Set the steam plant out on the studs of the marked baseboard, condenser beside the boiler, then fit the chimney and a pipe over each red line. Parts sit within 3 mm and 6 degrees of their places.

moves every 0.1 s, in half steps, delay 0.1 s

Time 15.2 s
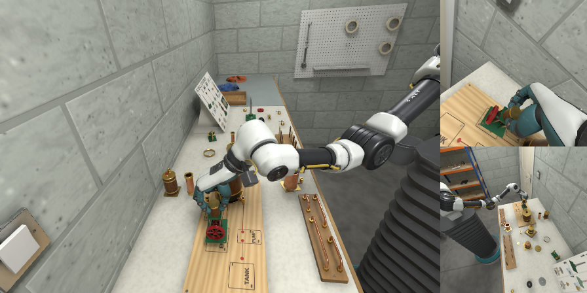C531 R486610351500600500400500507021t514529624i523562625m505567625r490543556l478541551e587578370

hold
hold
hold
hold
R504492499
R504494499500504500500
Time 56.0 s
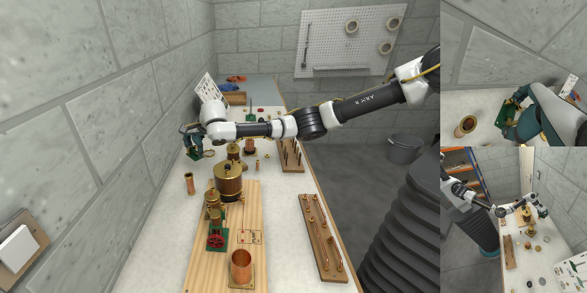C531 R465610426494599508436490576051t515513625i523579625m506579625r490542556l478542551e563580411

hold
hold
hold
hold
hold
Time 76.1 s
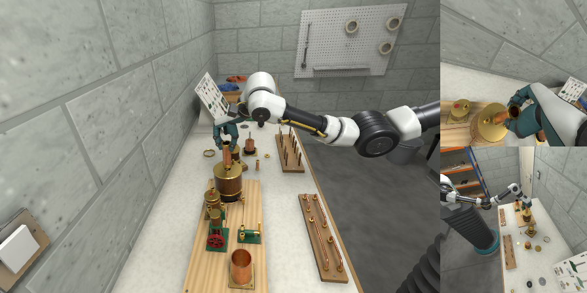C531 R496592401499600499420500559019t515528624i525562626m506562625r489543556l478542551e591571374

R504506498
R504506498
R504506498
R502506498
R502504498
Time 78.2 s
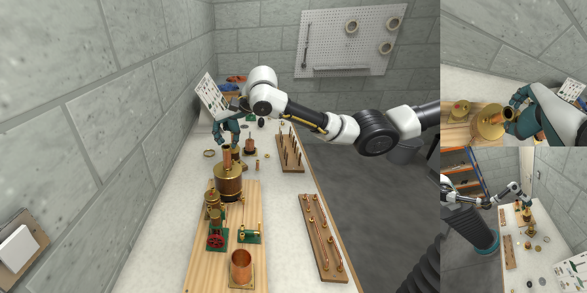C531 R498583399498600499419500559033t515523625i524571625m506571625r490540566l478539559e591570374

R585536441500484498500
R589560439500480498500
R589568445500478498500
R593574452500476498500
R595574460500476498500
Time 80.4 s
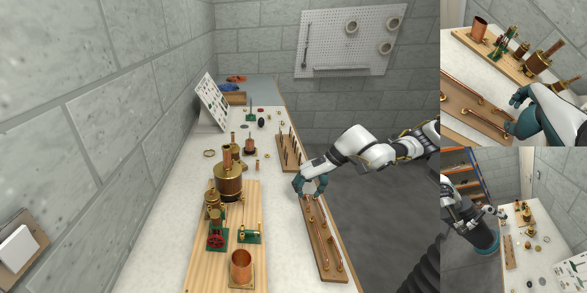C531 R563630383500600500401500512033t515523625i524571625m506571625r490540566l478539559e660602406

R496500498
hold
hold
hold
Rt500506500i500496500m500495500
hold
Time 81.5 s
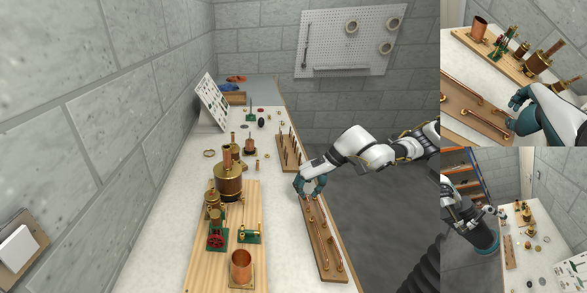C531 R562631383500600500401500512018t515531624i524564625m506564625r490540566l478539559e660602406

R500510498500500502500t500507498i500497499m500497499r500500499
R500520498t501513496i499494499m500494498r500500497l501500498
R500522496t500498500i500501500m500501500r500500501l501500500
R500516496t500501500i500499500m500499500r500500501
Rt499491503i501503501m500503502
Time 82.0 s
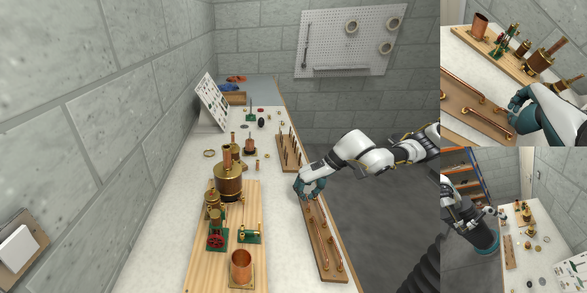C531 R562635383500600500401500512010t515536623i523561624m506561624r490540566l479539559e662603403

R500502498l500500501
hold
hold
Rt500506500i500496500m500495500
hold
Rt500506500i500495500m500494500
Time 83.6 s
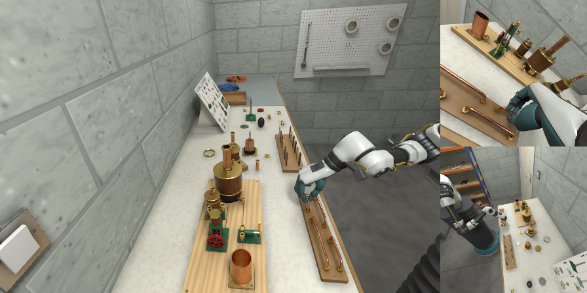C531 R562635383500600500401500511002t515539625i524556625m506556626r490540562l479539556e662604403

hold
Rr500501497l500500498
R500494498
R500476498
R498454496r500501498l500501498
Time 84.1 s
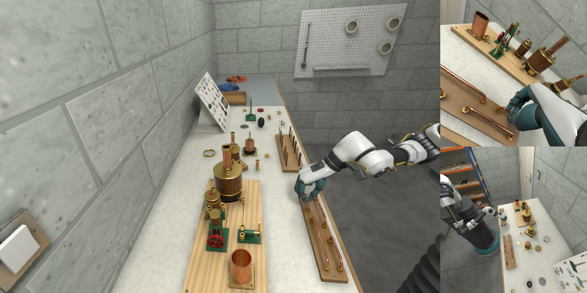C531 R562634383500600500401500512002t515539625i524556625m506556626r490541558l479540553e662603404

R488432490
R476424482
R451432465r499501499l500501499
R429446451502500500500
R413460439
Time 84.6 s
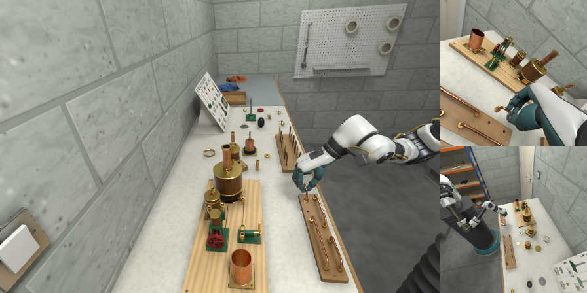C531 R554619378499600500401499512002t515539625i524556625m506556626r490542556l478542551e648606395

R409468434
R409476434
R409480436500500500500
R411482439
R409484436
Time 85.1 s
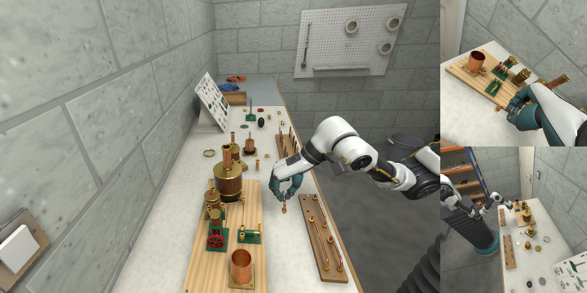C531 R532614363500600500401500511002t515539625i524556625m506556626r490542556l478542551e624605365

R409488436
R409492436
R411498439
R417508441
R435524453
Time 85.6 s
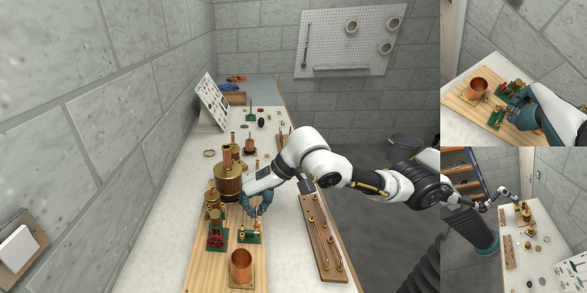C531 R510613348500600500401500511002t515539625i524556625m506556626r490542556l478542551e608593349

R455536467500500502500
R478540486
R492534494
R502522498
hold
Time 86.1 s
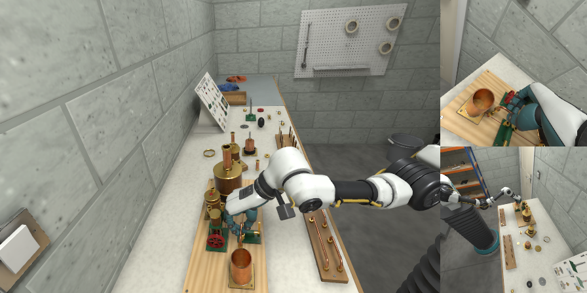C531 R503622343500600500401500511002t515539625i524556625m506556626r490542556l478542551e605590346

hold
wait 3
R504494500
Rt500512496r500501500
R504494500
hold
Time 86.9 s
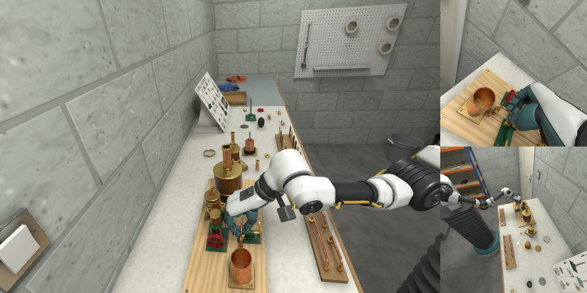C531 R503622343500600500401499511002t515539625i524556625m506556626r490543556l478542551e606590347

hold
R504498500
R504500500500498500500
R504502500500494500500
R504502500498494500500
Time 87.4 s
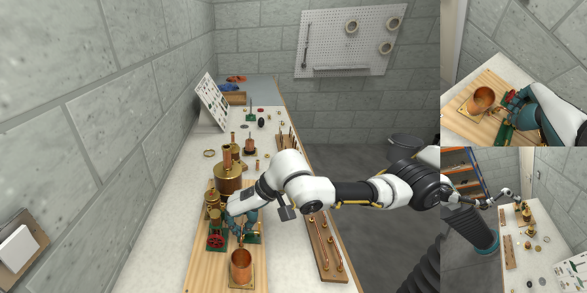C531 R503622344500600500400500510002t514539625i524556625m506556626r490543556l478542551e606591347

R504504500498496498500
R504504500
R504504498
R502506498
R502506498
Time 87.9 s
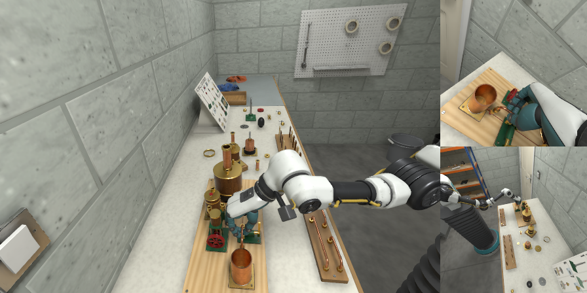C531 R504624344501600499400501508002t514539625i524556625m506556626r490543556l478542551e606591348

R502506498
R502506498
R504506498
R504504498
hold
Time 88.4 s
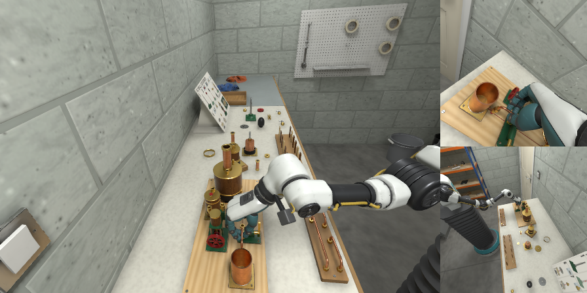C531 R504627344501600499400501508002t514539625i524556625m506556626r490543556l478542551e606591348

hold
hold
Rt500506498i499497499m500497499
Rt501500500i500499500m500499500
Rt500498500i500502500m500502500
Rt500496500i500504500m500504500
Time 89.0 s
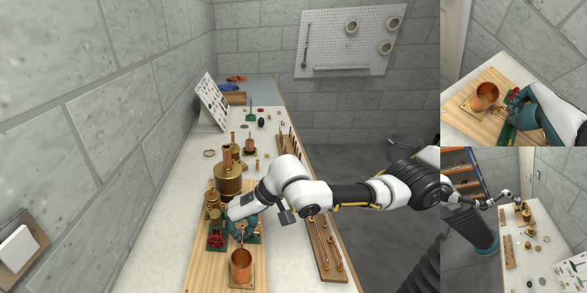C531 R504627344501600499400501508004t515538625i524557625m506556626r490543556l478542551e606591348

Rt500491500i500510500m500509500r500499502l500499501
Rt500492499i500508500m500507499r500500504l501497503
Ri500503500r500499504l500499504
Rt500499500l500499503
R502484500r500497504l500499505
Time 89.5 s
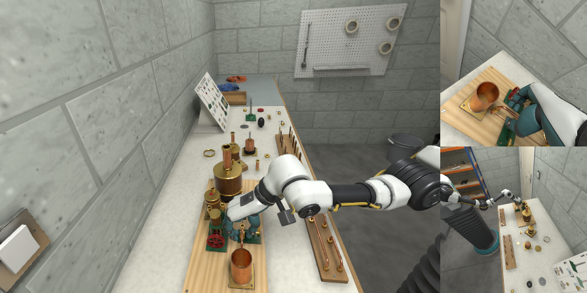C531 R504627344501600499400501508021t515529624i524565625m506564625r490542560l478540554e606591348

R502464498r500498504
R522452500r500499504l501500504
R556460503
R590480507r500500502
R608494510
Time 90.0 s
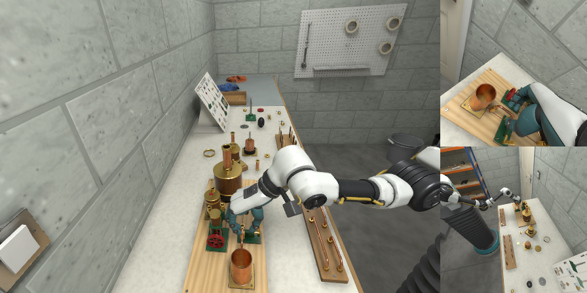C531 R510620344500600499400500508020t515529625i524564625m506565625r490540565l479539559e612596348

R616504514500502500500
R618510518
R614512526502502500500
R611512536
R605512548
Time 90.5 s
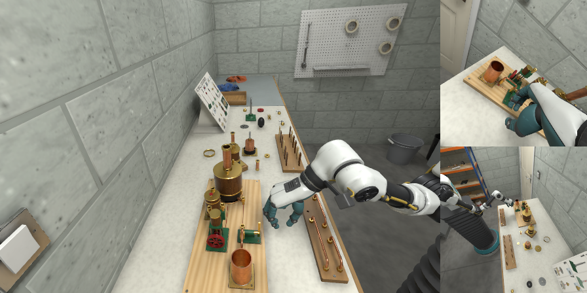C531 R536622349499600500400499509020t515529625i524564625m506565625r490540566l479539560e634610352

R601510558500502498500
R595512568
R589512573500502500500
R579514573
R569514565
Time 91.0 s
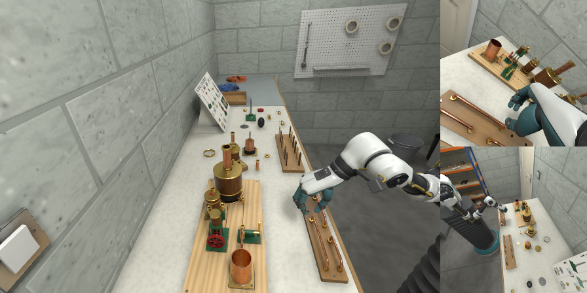C531 R560625365499600500401499511020t515529625i524564625m506565625r490540566l479539560e656613376

R555518549
R539522533
R522520516
hold
R500502498
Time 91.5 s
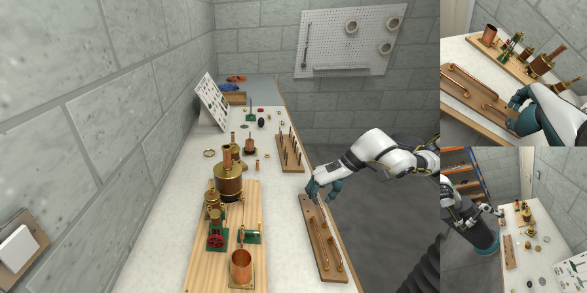C531 R570630375499600500401499510020t515529625i524564625m506565625r490540566l479539560e667608394

hold
hold
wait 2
R498498498
R496500498502502500500
hold
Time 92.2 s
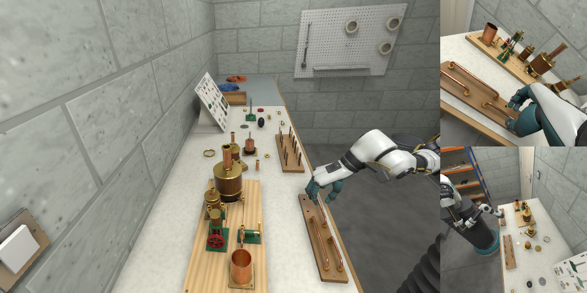C531 R570630375499600500401499511020t515529625i524564625m506565625r490540566l479539560e667608393

hold
hold
R502508496498500500500t500502499
R502518494t501506499i500498500m500499500r500500499l500500499
R502522494t500501500m500498500r500501500l500499500
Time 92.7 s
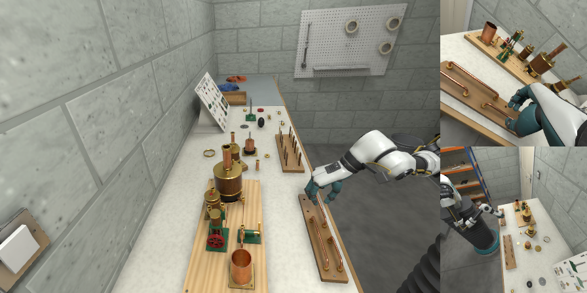C531 R570632375499600500401499511019t515531624i524564625m506565625r490540566l479539560e668609392

R500518496t500503500m500499500r500500499l500500499
R500510498t500499500m500501500r500500501l501500500
Rt500499500m500499500
Rl500500501
hold
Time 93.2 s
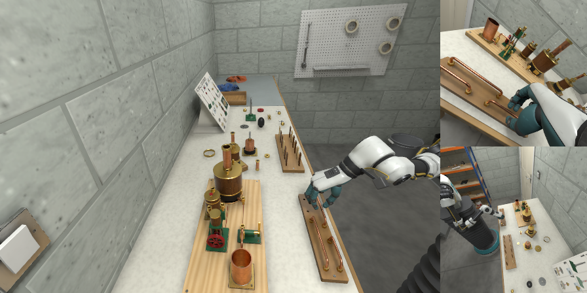C531 R570635375499600500401499511016t515532624i524562625m506563625r490540566l479539560e669609391

hold
hold
hold
R498496496
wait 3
Rt500504500i500495500m500496500
hold
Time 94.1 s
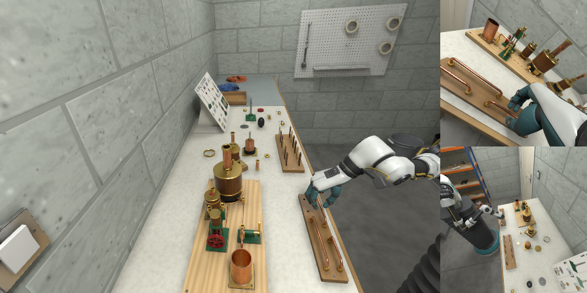C531 R570635374499600500401499511014t515532624i524561625m506561625r490540566l478539560e669609391

Rt500504500i500495500m500496500
Rt500504500i500495500m500496500
Rt500504500i500495500m500496500
Rt500504500i500494500m500496500
Rt500499500i500500499m500495500
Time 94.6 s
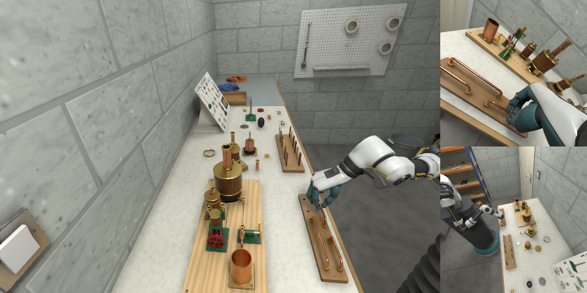C531 R570635374499600500401499511004t515537625i524555626m506555625r490540566l478539560e669609391

Rt500504498i499497498m500499499r500500499l501500499
Rt501510497i499496498m500499498r500500498l501500498
Rt501515495i499494498m500497497r500500497l501500497
Rt501513496r500500497
Rt501511496i498493498r500500497l501500497
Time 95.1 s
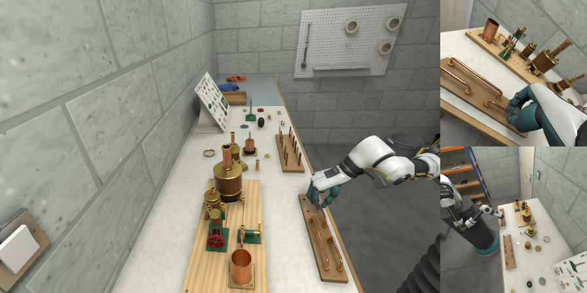C531 R570635375499600500401499511002t515538624i525554626m506555625r490540564l479539557e669609391

Rr500500497
Rr500500497l500500498
Rr500500497l500500498
hold
Rr500501497l500501498
R500500498
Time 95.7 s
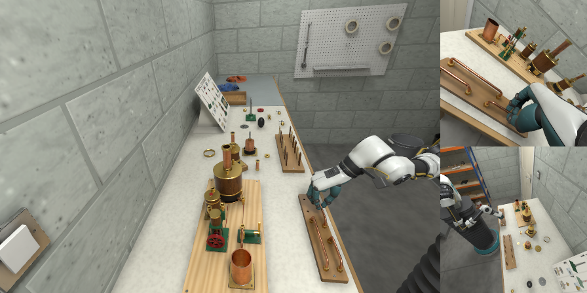C531 R570635374499600500401499512001t515538624i524554626m506555624r490540558l479540553e669609391

hold
Rr500501499l500501499
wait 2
R500478498r499501499l500501499
R500454498
R488426500t501508497m500497499r499501499
R474418506i499497499r500501500
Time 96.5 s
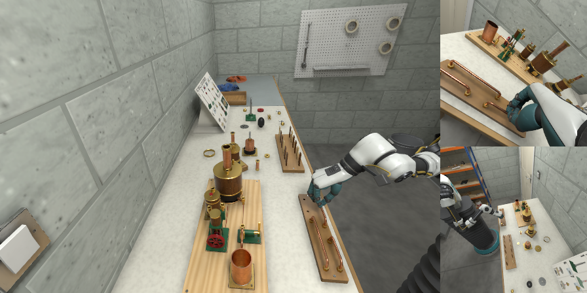C531 R570630375499600500401499512000t515543622i523551625m506552623r490542556l478542551e665608394

R442428517t501506498i499496498
R432454521t500499502i500499500m500498502r500498510l501497509
R452480513
Rt500500501
Rt500503499i500497499m500498499r500500502
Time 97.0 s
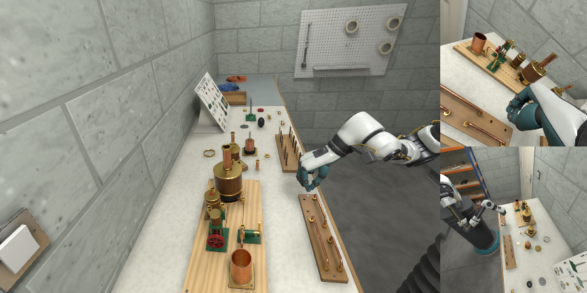C531 R559618378500600500401500511000t515541624i524552625m506551626r490540565l479539559e652604401

Rt500504498i499496499r500500498l500501498
R504496496t500503499i499497499l500500498
R512494490t500498500i500502500m500503500r500500499
R522500484t500492500i501510500m500510500r500500501l500500501
R534518475t500488500i501513500m500513500r500500502
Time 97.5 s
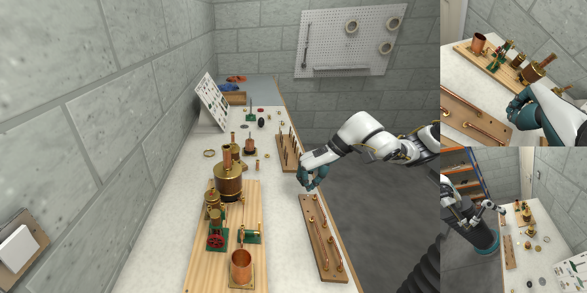C531 R560618377499600500401499511000t515541624i524552625m506552625r490540564l478539558e653605399

R540536473502498500500i500511500l501500502
R540544473
R534544477
R522540484
R510532490
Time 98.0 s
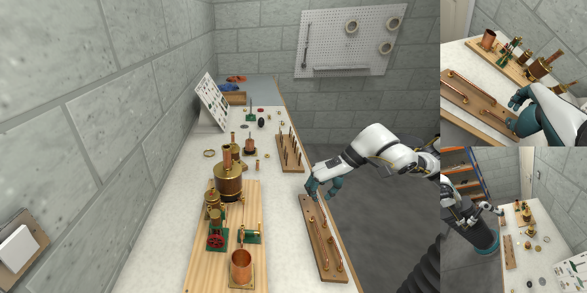C531 R569627372499600500401499511020t515530624i524564625m506564625r490540566l479539560e665611387

R502516496500500502500
hold
R500498498
hold
Rt500502500i500498500m500498500
R498506498500500498500t500503500i500499500m500499500l500500499
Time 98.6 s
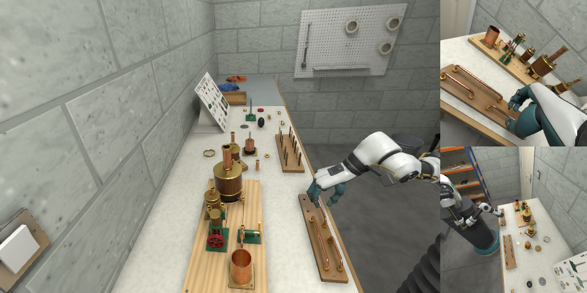C531 R570630372498600500401498511020t515530624i524564625m506564625r490540566l479539560e667611386

R498518498t500501500
R498526498t500502500i500499500m500499500
R500524498t500499500
R500514498t500502500
Rt500499500l500500501
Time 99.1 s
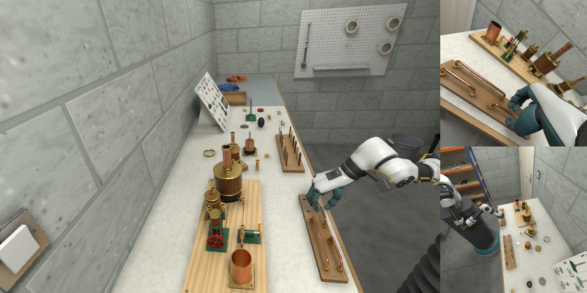C531 R570635372499600500401499511016t515532624i524562625m506562625r490540566l479539559e669611385

hold
Rt500499500
hold
Rt500504500i500495500m500495500
hold
Rt500504500i500495500m500495500
Rt500503500i500495500m500495500
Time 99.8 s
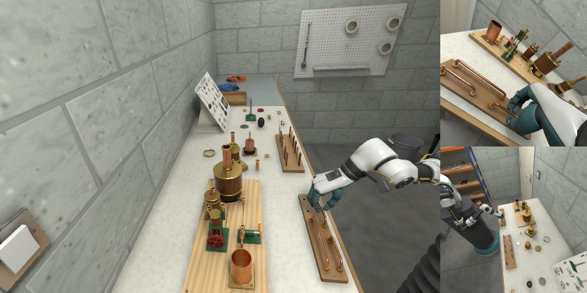C531 R570635372499600500401499511008t515535624i524558625m506557625r490540566l478539560e669611385

Rt500503500i500495500m500495500
Rt500503500i500495500m500495500
Rt500502499i499499499m500499499
R500500496t501507497i499498498m499498498r500500499l500500498
Rt501511496i499497498m499497497r500500497l501500497
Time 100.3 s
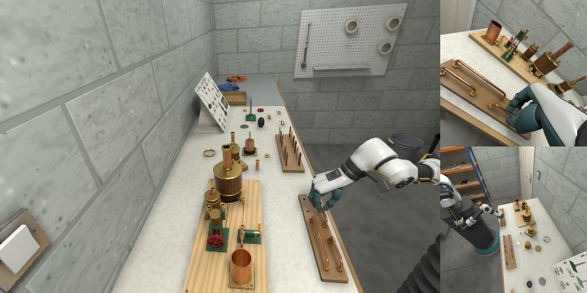C531 R570635372499600500401499511004t515536624i524554625m506554625r490540566l478539560e669611385

Rt501511497i499496499m499496498
Ri499495498m500495498r500500497l501501497
Rt501509497r500500497
Rl501500498
Rr500500497l500500498
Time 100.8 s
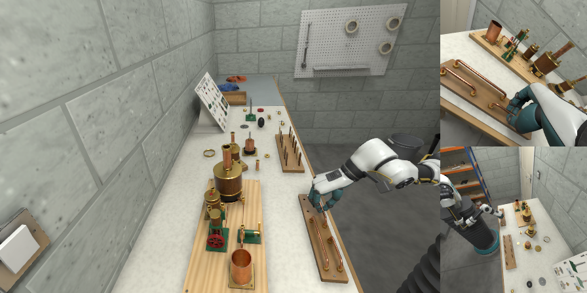C531 R570635372499600500401499511002t515537624i524554625m506554625r490540561l479540555e669612385

hold
Rr500501497l500500498
R500482498
R498458498r500501498l500501498
R490432502
R478418504
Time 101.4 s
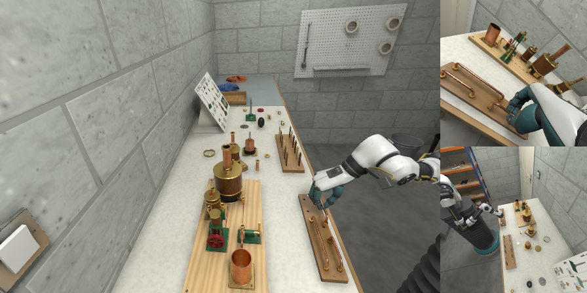C531 R569629372499600500401499511002t515537624i524554625m506554625r490541557l478541552e666611387

R452424515i499496499r500501499l500501499
R422442525500500498500
R399468532
R389482530
R386492520
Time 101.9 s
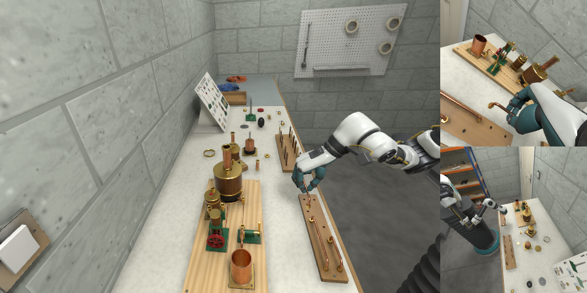C531 R551617378500600500401500511002t515537624i524555625m506554625r490542556l478541551e643605395

R386494508
R386494492
R386492478
R391494464
R395498456
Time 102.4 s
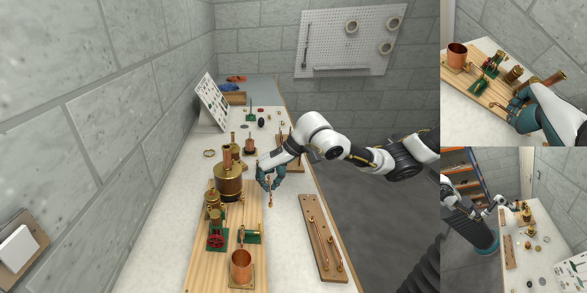C531 R523616377501600500401501511002t515537624i524555625m506554625r490542556l478541551e619601379

R405504456
R421512461
R448520471
R476528484
R496524494
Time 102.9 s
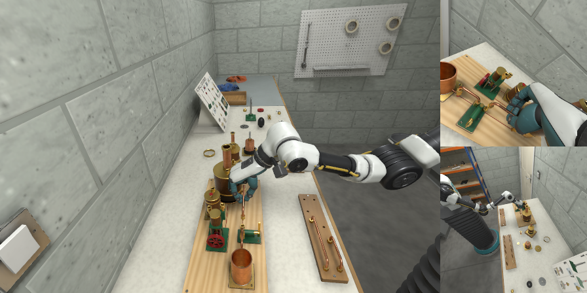C531 R506620369501600500401501511002t515537624i524555625m506554625r490542556l478541551e607593366

R504512498500502500500
hold
hold
hold
hold
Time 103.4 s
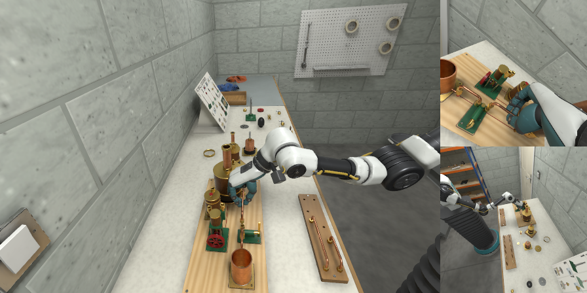C531 R506622369501600500401501511002t515537624i524555625m506554625r490542556l478541551e607593366

hold
R504494498
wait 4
R504498500502498500500
R504500500
R504502500502498500500
R502504500502498498500
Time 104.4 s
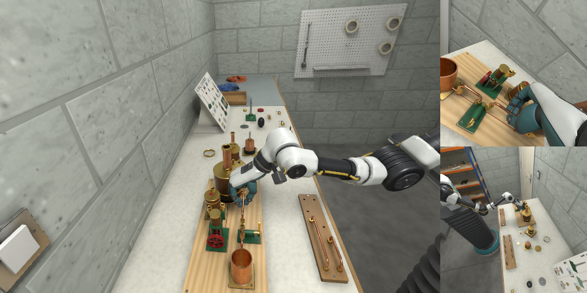C531 R506623369501600501401501510002t515537624i524555625m506554625r490542556l478541551e608594366

R502506500
R502506498
R502506498
R504508498
R504508498
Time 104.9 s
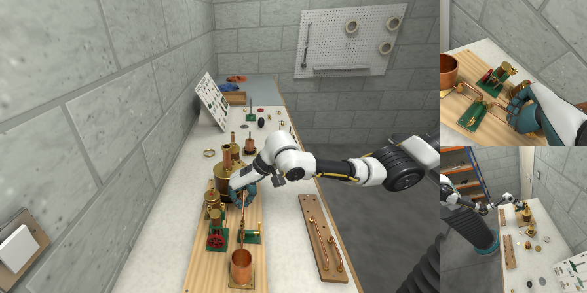C531 R506625370502600501400502510002t515537624i524555625m506554625r490542556l478541551e608594365

R504508498
hold
hold
hold
Rt500506499i499497499m500497499r500501500
Rt500501500i500499500m500499500r500501500
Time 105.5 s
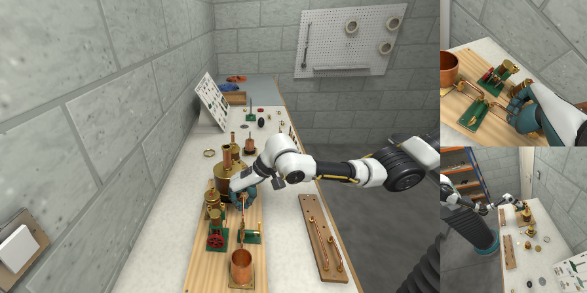C531 R506627369502600501400502510003t515537624i524555625m506554625r490542556l478541551e608594365

Rt500499500i500502500m500502500r500499500
Rt500497500i500504500m500504500r500499500
Rt500494500i500508500m500509500r500499501l500500501
Rt500493500i500508500m500508500r500499504l500499504
Rt500496500l500499503
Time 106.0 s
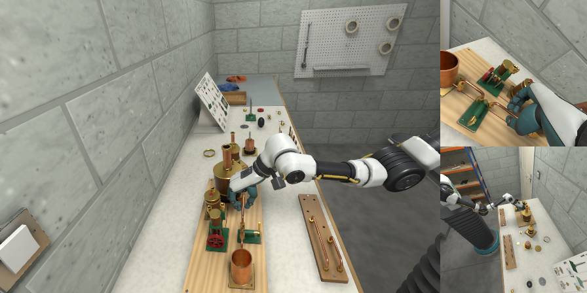C531 R506627370502600501400502510017t515531624i524562625m507563625r490541558l478541552e608594365

R502496498i500502500r500499507l501498505
R502490498l500500503
R502470498l500500503
R512454498500500502500r500500502l500500502
R544456503500500504500l501499503
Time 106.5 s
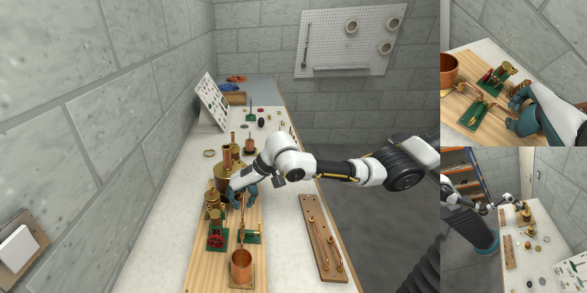C531 R507623369501600501400501510020t515529624i524564625m507564625r490540565l478540558e608594366

R578476505500502504500l501499502
R604496508500504506500
R610506506500506508500
R608516506500506508500
R596522504500506506500
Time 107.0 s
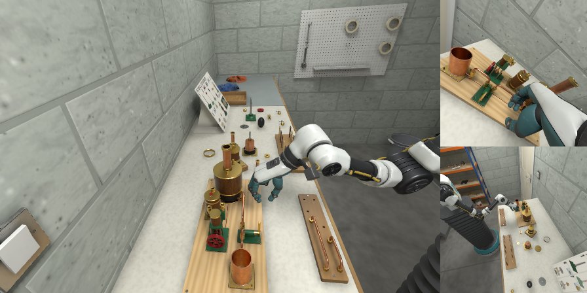C531 R528621371495600502401495513020t515529624i524564625m507564625r491540566l479539560e628606374

R574528503500504504500
R550528501500504504500
R524516500
R508506498
hold
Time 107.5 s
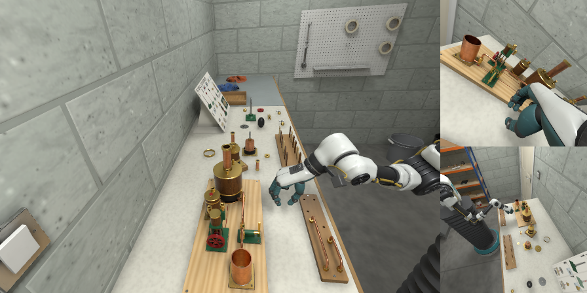C531 R539627372492600501402492516020t515529624i524564625m507564625r491540566l479539560e640610377

hold
hold
hold
B500502502
B499511511
B497525525
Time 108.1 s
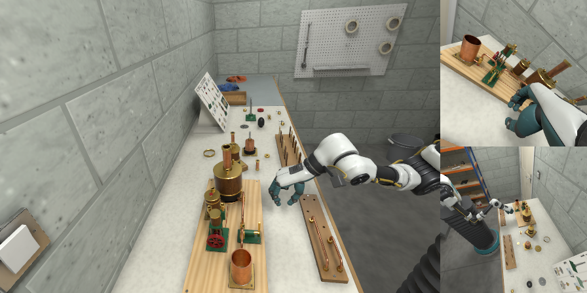C531 R539627371493600501401493515020t515529624i524564625m507564625r491540566l479539560e640610375

R504494490502500500500 B495539538
B494546545
B495547545
B496538536
B498523522
